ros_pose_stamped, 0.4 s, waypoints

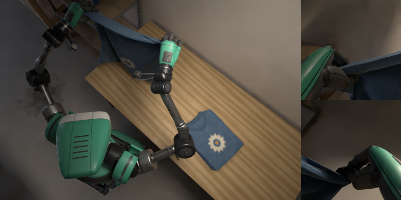R 598 -137 1436, 84 22 -50, 49 11 87, 0, tips 17 49 120, 21 62 127, 4 57 126, -12 49 122, -28 52 109. L 589 225 1435, 84 -22 -50, -48 12 -87, 0, tips 17 -39 125, 22 -52 126, 4 -47 125, -12 -47 122, -28 -49 109. Base. Camera 142 -288 2077, 27 14 -95, 46 -89 0
right_pose: {position: {x: 0.5983, y: -0.1371, z: 1.4364}, orientation: {x: 0.534, y: 0.682, z: 0.399, w: 0.300}}
right_gripper: {position: 0.0000}
right_thumb: {thumb_x: 0.0171, thumb_y: 0.0488, thumb_z: 0.1204}
right_index: {index_x: 0.0207, index_y: 0.0618, index_z: 0.1271}
right_middle: {middle_x: 0.0038, middle_y: 0.0568, middle_z: 0.1258}
right_ring: {ring_x: -0.0121, ring_y: 0.0492, ring_z: 0.1219}
right_little: {little_x: -0.0276, little_y: 0.0518, little_z: 0.1095}
left_pose: {position: {x: 0.5889, y: 0.2254, z: 1.4346}, orientation: {x: -0.532, y: 0.682, z: -0.398, w: 0.305}}
left_gripper: {position: 0.0000}
left_thumb: {thumb_x: 0.0172, thumb_y: -0.0394, thumb_z: 0.1247}
left_index: {index_x: 0.0219, index_y: -0.0517, index_z: 0.1261}
left_middle: {middle_x: 0.0044, middle_y: -0.0474, middle_z: 0.1249}
left_ring: {ring_x: -0.0125, ring_y: -0.0473, ring_z: 0.1218}
left_little: {little_x: -0.0280, little_y: -0.0490, little_z: 0.1087}
base: {forward: 0.0000, left: 0.0000, turn_left: 0.000}

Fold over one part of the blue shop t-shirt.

right_pose: {position: {x: 0.6086, y: -0.1625, z: 1.4319}, orientation: {x: 0.549, y: 0.668, z: 0.407, w: 0.294}}
right_thumb: {thumb_x: 0.0215, thumb_y: 0.0802, thumb_z: 0.0994}
right_index: {index_x: 0.0196, index_y: 0.0301, index_z: 0.1124}
right_middle: {middle_x: 0.0049, middle_y: 0.0428, middle_z: 0.1184}
right_ring: {ring_x: -0.0121, ring_y: 0.0491, ring_z: 0.1220}
right_little: {little_x: -0.0274, little_y: 0.0525, little_z: 0.1095}
left_pose: {position: {x: 0.5713, y: 0.1803, z: 1.4308}, orientation: {x: -0.539, y: 0.681, z: -0.392, w: 0.304}}
left_thumb: {thumb_x: 0.0223, thumb_y: -0.0856, thumb_z: 0.0957}
left_index: {index_x: 0.0178, index_y: -0.0230, index_z: 0.1108}
left_middle: {middle_x: 0.0055, middle_y: -0.0359, middle_z: 0.1181}
left_ring: {ring_x: -0.0125, ring_y: -0.0472, ring_z: 0.1218}
